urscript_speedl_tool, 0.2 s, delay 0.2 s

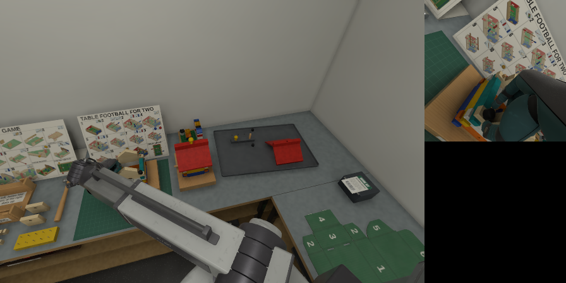R -442 759 505, 26 97 5, -27 2 96, 8, tips 15 29 122, 15 68 123, 6 36 87, -9 31 79, -18 32 70. Base. Head -36 46. Camera 912, 0 72 69, 100 0 0

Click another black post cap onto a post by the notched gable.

speedl(in_tool([0.003, 0.000, 0.000, 0.00, 0.00, 0.00]), a=5)
rq_move(248)
set_thumb([0.000, -0.009, -0.005])
set_index([-0.004, 0.028, 0.004])
set_middle([0.000, 0.000, 0.000])
set_ring([0.000, 0.000, 0.000])
set_little([0.000, 0.000, 0.000])
set_base([0.000, 0.000, 0.00])
set_head([0.00, 0.00])
